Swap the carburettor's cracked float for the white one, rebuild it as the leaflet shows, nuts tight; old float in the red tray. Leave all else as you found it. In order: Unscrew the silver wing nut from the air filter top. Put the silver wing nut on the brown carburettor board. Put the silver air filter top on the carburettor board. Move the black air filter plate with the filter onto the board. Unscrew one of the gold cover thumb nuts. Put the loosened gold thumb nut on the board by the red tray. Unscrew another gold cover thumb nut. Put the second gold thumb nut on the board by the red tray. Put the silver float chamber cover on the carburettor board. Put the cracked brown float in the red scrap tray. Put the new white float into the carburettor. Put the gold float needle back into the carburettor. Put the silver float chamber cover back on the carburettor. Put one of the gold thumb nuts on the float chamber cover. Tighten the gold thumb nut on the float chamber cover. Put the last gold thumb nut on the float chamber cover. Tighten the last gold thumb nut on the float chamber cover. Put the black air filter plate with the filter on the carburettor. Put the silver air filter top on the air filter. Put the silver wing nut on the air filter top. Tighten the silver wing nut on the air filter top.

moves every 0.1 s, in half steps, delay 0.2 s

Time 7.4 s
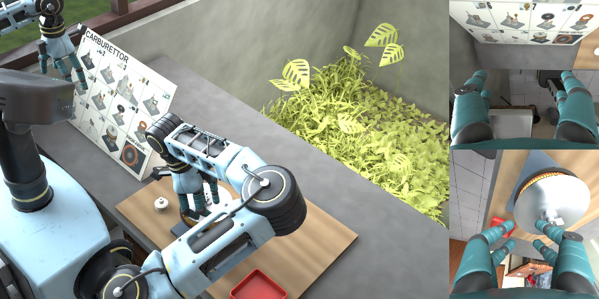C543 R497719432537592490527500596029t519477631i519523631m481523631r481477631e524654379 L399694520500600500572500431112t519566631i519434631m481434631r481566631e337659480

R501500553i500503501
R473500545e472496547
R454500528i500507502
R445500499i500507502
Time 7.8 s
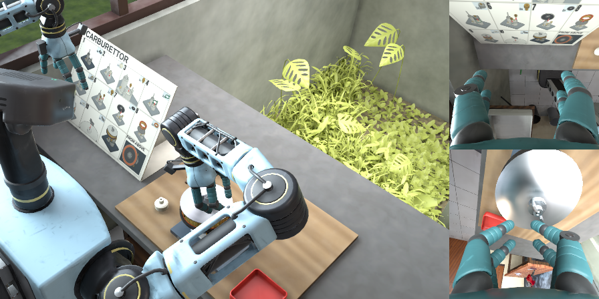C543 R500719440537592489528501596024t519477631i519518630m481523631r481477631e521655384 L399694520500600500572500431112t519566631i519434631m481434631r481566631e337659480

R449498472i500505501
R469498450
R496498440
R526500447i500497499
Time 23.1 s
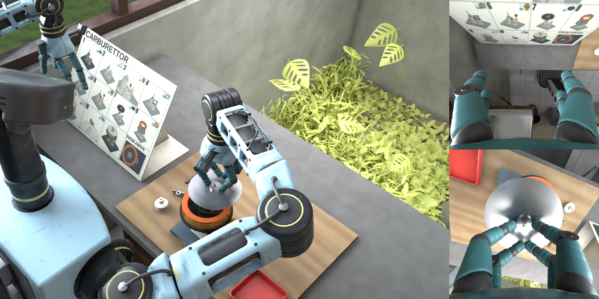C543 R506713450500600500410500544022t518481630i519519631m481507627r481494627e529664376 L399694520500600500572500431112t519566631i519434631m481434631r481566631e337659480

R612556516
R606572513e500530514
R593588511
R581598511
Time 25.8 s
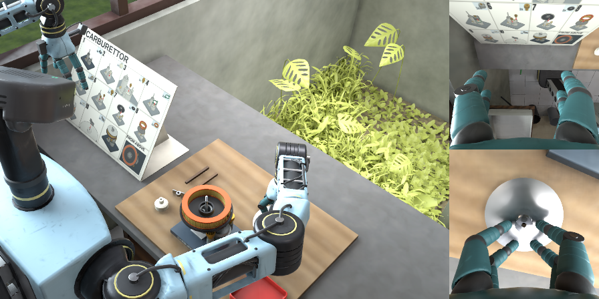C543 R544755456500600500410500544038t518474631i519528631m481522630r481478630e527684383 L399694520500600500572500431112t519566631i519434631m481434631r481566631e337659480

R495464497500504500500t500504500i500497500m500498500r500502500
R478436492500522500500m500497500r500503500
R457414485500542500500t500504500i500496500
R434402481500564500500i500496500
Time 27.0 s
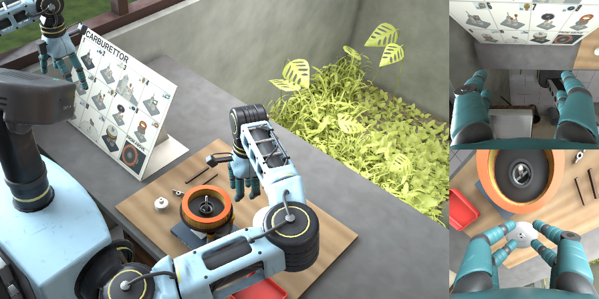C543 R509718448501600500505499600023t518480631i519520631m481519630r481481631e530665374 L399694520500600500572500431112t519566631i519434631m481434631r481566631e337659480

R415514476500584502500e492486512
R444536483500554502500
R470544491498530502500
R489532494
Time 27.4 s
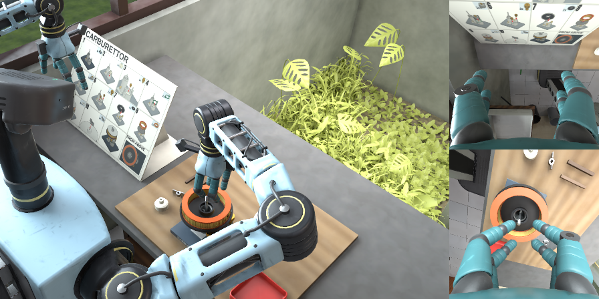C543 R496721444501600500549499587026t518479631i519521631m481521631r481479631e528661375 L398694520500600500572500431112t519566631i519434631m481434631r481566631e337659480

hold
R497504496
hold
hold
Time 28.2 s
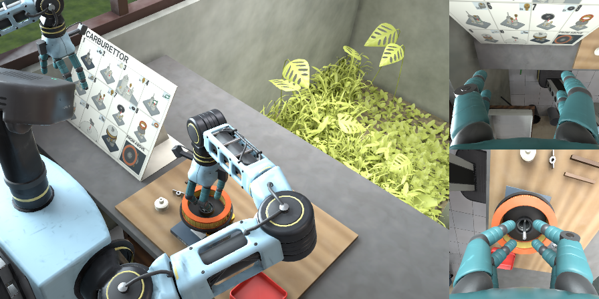C543 R495726444500600500552500585026t518479631i519521631m481521631r481479631e529664376 L399694520500600500572500431112t519566631i519434631m481434631r481566631e337659480

R500534498
R500528498
hold
R499506496
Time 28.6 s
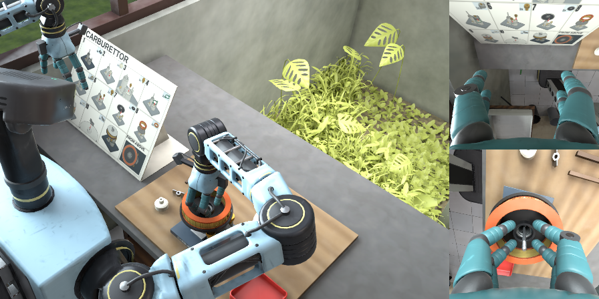C543 R495732444500600500552500585026t518479631i519521631m481521631r481479631e529666376 L399694520500600500572500431112t519566631i519434631m481434631r481566631e337659480

hold
R499500496t500504500i500494499m500496500r500504500
hold
Rt500505500i500494500m500501500r500504500
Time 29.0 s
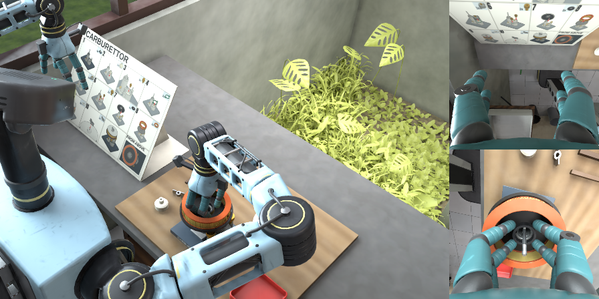C543 R495732444500600500552500585024t518480631i519520631m481521631r481480631e529667376 L399694520500600500572500431112t519566631i519434631m481434631r481566631e337659480

Rt500502499i500497499m500497499r500503499
Rt500507498i500489496m500487496r500512496
Rt500509496i500484493m500482493r500516493
Rm500484494r500516494
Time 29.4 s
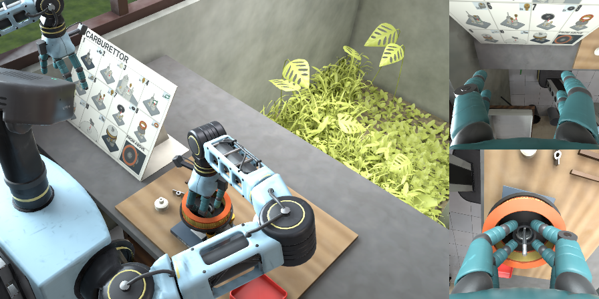C543 R495732444500600500552500585017t518483631i519517631m481519631r481482631e529667376 L399694520500600500572500431112t519566631i519434631m481434631r481566631e337659480

hold
Rm500485494r500516493
Ri500485494
Rt500507497m500484494r500517493
hold
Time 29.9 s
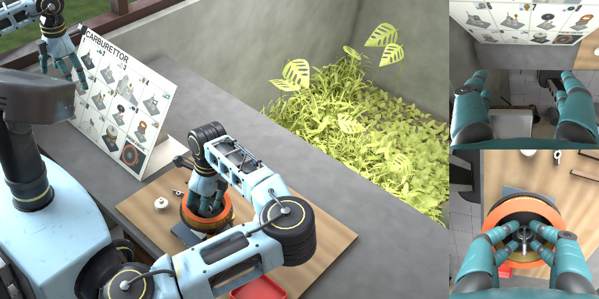C543 R495732444500600500552500585014t519485629i519515630m481517630r481483630e529667376 L399694520500600500572500431112t519566631i519434631m481434631r481566631e337659480

R500496498t500508497i500484493m500483493r500518492
R500486498
R500470498i500483493m500482493r500519492
R499442496
R501416496t499508497m500481492r500520491
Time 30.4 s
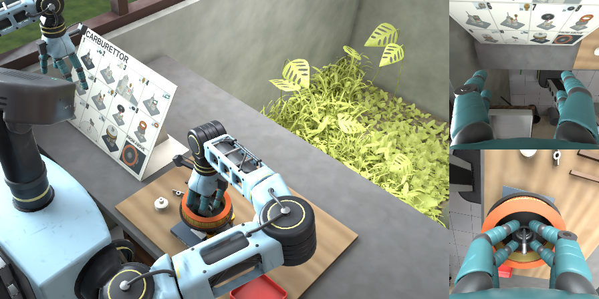C543 R495730444500600500552500585013t519486629i519515630m481517630r481483630e529666376 L399694520500600500572500431112t519566631i519434631m481434631r481566631e337659480

R500404498t499509497i500481492m500480491r500521491e491458495
R505408503e488458500
R517430526
R533456551
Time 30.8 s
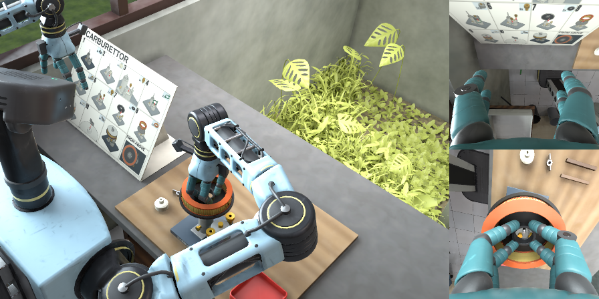C543 R495714445500600501552500585012t519486629i519514630m481516630r481483630e528660375 L399694520500600500572500431112t519566631i519434631m481434631r481566631e337659480

R550492579
R561524595
R561556597
R557578588
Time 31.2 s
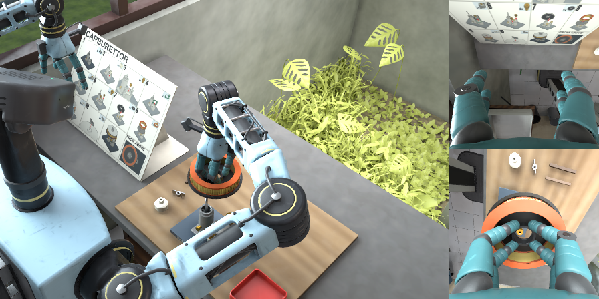C543 R504713459499600499552501585012t519486629i519514630m481516630r481483630e524660383 L399694520500600500572500431112t519566631i519434631m481434631r481566631e337659480

R549598575e466552565
R541610562e467558556
R532622547e470564548
R524626534e472568539
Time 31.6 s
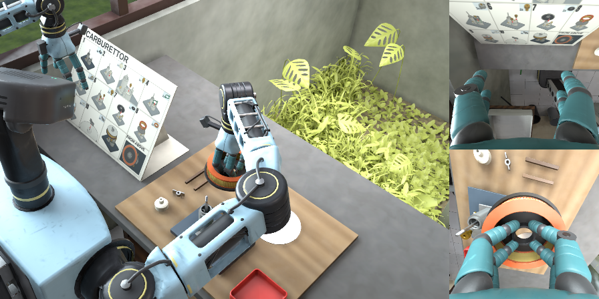C543 R512730472499600499552501585012t519486629i519514630m481516630r481483630e518669395 L399694520500600500572500431112t519566631i519434631m481434631r481566631e337659480

R516616522e477560530
R508598511
R505570503
R502544498
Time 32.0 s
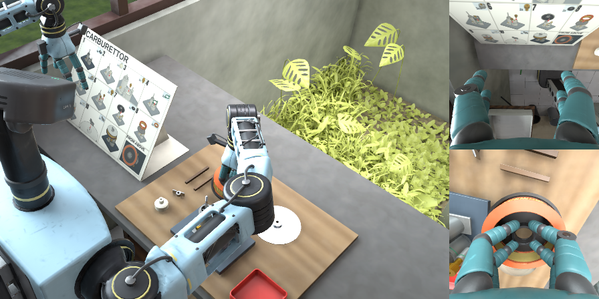C543 R515749476499600499552501585012t519486629i519514630m481516630r481483630e514679401 L399694520500600500572500431112t519566631i519434631m481434631r481566631e337659480

R502524498
R502512498i501482492m501480491r501522490
R500510498
R499508496
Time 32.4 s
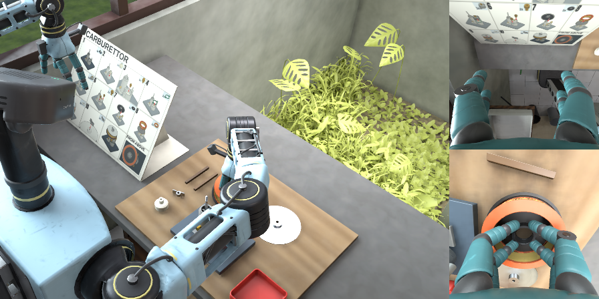C543 R515754477500600500552500585012t519486629i519514630m481516630r481483630e513683401 L399694520500600500572500431112t519566631i519434631m481434631r481566631e337659480

hold
R499500496
hold
hold
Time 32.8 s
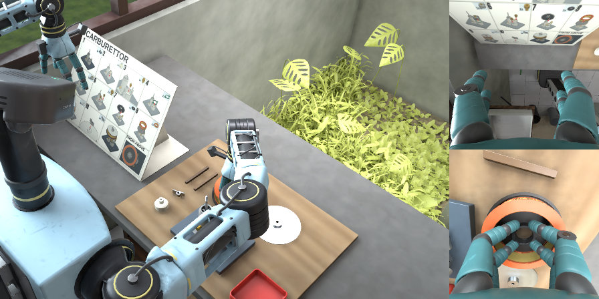C543 R515755477500600500552500585012t519486630i519514630m481516630r481483630e513683401 L399694520500600500572500431112t519566631i519434631m481434631r481566631e337659480

Rt500505499i501491497m501489497r501511496
Rt501500500i500501500m500499500r500501500
Rt500498500i500502500m500502500r500498500
R499500496t500498500i500502500m500502500r500498500
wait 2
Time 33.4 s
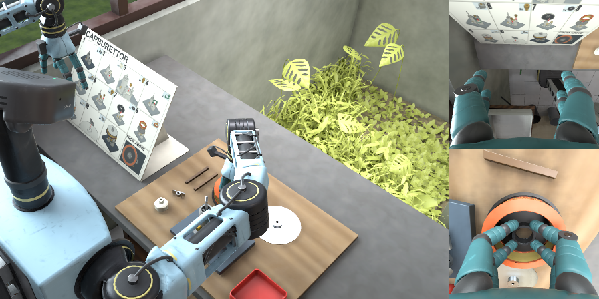C543 R515755477500600500552500585018t520483630i519518631m481519631r481480631e513683401 L399694520500600500572500431112t519566631i519434631m481434631r481566631e337659480

R499490496i500500499
R499474496t499499499m500500499
R499446496500502500500i500499499
R499416492500504500500i500501500
R494394479500516500500t500497501i500503501m500501501r500499500e519442481
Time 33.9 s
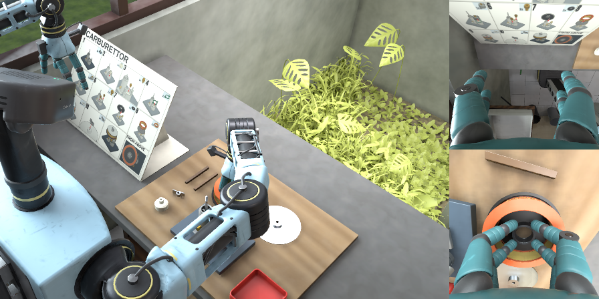C543 R515751476500600500552500585019t519483629i519518630m481519630r481480631e514682401 L399694520500600500572500431112t519566631i519434631m481434631r481566631e337659480

R487384458500532500500t500497502i500504501m500502501e530430464
R479388435500552500500t500497501m500502501r500498500
R473396413498570500500t500498501
R467410398498586502500
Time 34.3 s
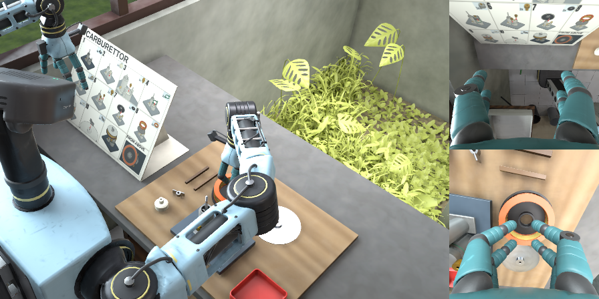C543 R513733471501600501565499576025t519480631i519521631m481521631r481479631e519670394 L399694520500600500572500431112t519566631i519434631m481434631r481566631e337659480

R461422387498596502500m500501500
R455440380498606502500e533450409
R450456375498614502500e527456408
R448482375498618502500e521466411
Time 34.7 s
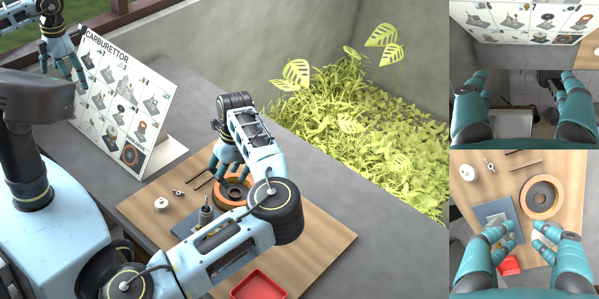C543 R507720456501600501592499538027t519478631i519521631m481522631r481478631e527661378 L399694520500600499572500431112t519566631i519434631m481434631r481566631e337659480

R449510377496616503500e519484418
R456542394496604503500e515498435
R466572417496582503500e513514457
R477582445498556502500e511524480
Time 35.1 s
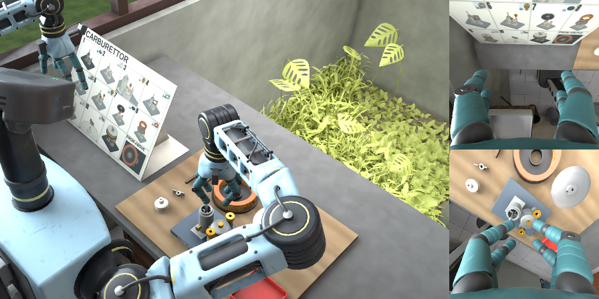C543 R498718432501600501593499464027t519478631i519521631m481522631r481478631e530657363 L399694520500600500572500431112t519566631i519434631m481434631r481566631e337659480

R486574468498530502500e509522492
R493550485
R499526492
hold
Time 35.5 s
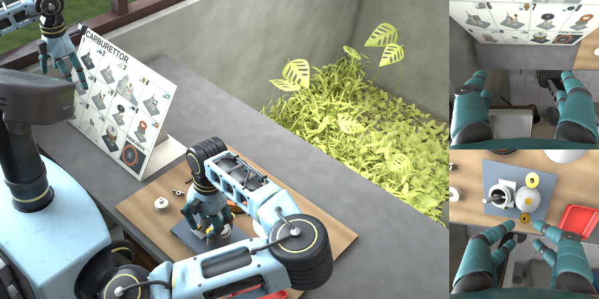C543 R495731426500600500581500441027t519478631i519521631m481522631r481478631e532660360 L399694520500600500572500431112t519566631i519434631m481434631r481566631e337659480

hold
hold
R500508498500498500500
R501518496500494500500
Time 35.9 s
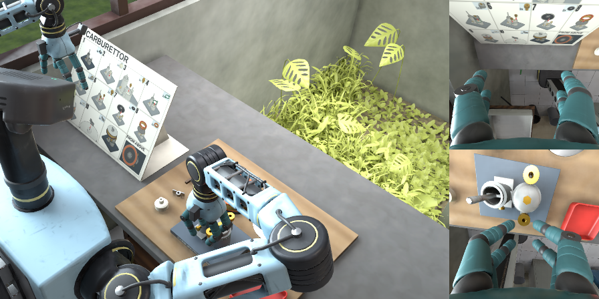C543 R495732425500600500581500442027t519478631i519521631m481522631r481478631e532661361 L399694520500600500572500431112t519566631i519434631m481434631r481566631e337659480

R501524496
R502524498t500505500i500496500m500496500r500504500
R500516498
Rt500505500m500496500r500504500
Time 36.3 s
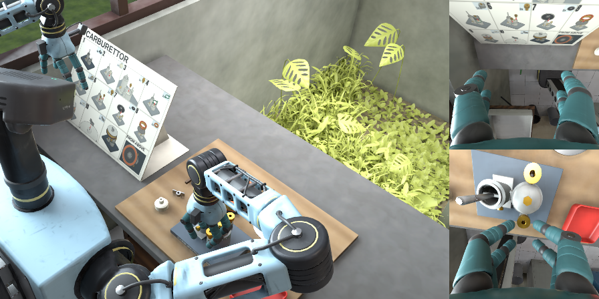C543 R495736425500600500583500444023t519481631i519520631m481520631r481479631e533662361 L399694520500600500572500431112t519566631i519434631m481434631r481566631e337659480

Rt500501500i500496500m500496500r500504500
Ri500501500m500496500r500504500
Rt500505498i500494498m500495498r500505498
Rt500510496i500487495m500489495r500511495
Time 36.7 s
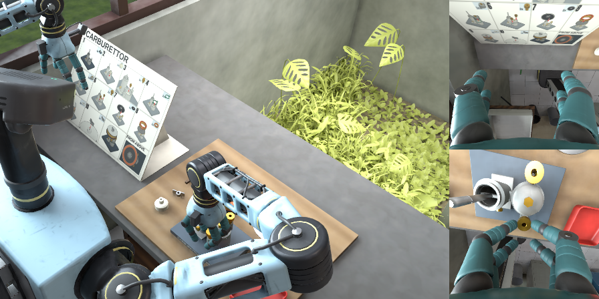C543 R495737425500600500583500444019t519482631i519518631m481516631r481484631e533663361 L399694520500600500572500431112t519566631i519434631m481434631r481566631e337659480

Rt500514495i500481493m500484493r500516493
R501498496500492500500
R507498493500450500500i500482493
R515498491500404500500
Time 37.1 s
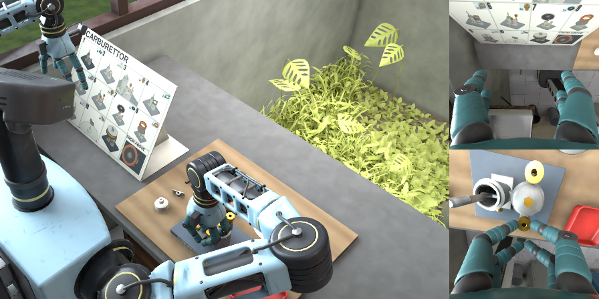C543 R495737425500600500584500446016t519484631i519516630m481506627r481494626e533663361 L399694520500600500572500431112t519566631i519434631m481434631r481566631e337659480

R521498492500370500500e505510483
R524498496500358500500i500481492e504510487
R525498502500354500500e503506491
R523498506500352500500e502508498
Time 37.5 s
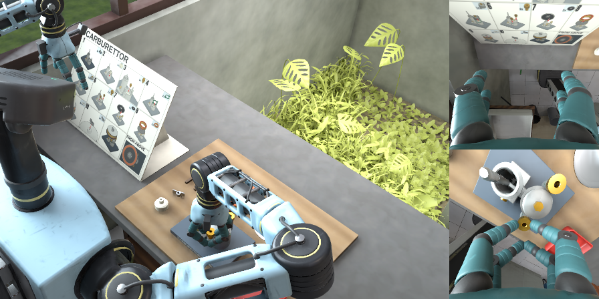C543 R498737425500600500598500519016t519484631i519516630m481506627r481494627e533664359 L399694520500600500572500431112t519566631i519434631m481434631r481566631e337659480

R520500511500352500500e501508504
R516500513500360500500t500510497i500486495m500495498r500505498e501508506
R510498512500396500500t500503499i500495498m500498499r500502499e500506510
R505498505500446500500t500499500i500501500m500501500r500499500e501502504
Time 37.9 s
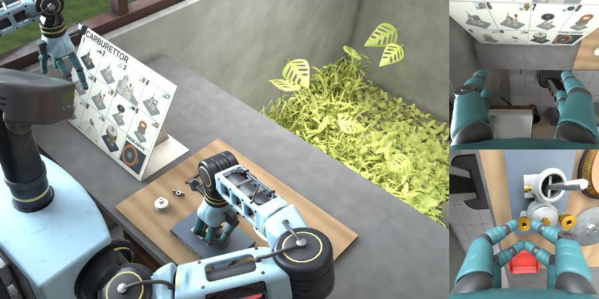C543 R502737426500600500557500582016t519484631i519516630m481506627r481494627e534666359 L399694520500600500572500431112t519566631i519434631m481434631r481566631e337659480

R497500494502524500500t500497500i500503500m500503500r500497500
R491500485502588500500t500496500i500505500m500505500r500495500
R485500482502630500500m500504500r500496500e499494494
R483498483500644500500i500503500e498490498
